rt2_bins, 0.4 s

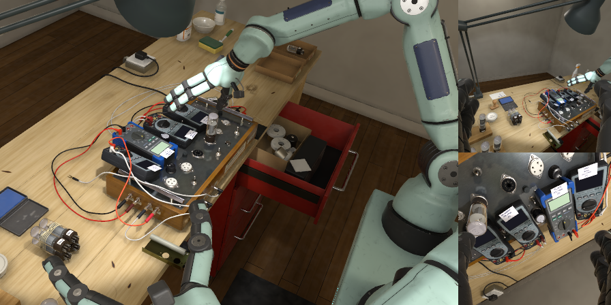R 712 -180 251, 47 10 -88, 45 83 34, 152, tips 0 -92 177, 15 90 178, -15 91 178. L 460 515 546, 77 -62 -13, -58 -78 24, 152, tips 0 92 177, 15 -91 178, -15 -91 178. Camera 257 818 1017, 24 -72 -65, -89 -43 14

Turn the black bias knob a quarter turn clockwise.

0 145 157 121 157 142 52 0 128 128 128 128 128 128 128 128 128 128 128 128 128 128 128 0 128 128 128 128 128 128 128 128 128
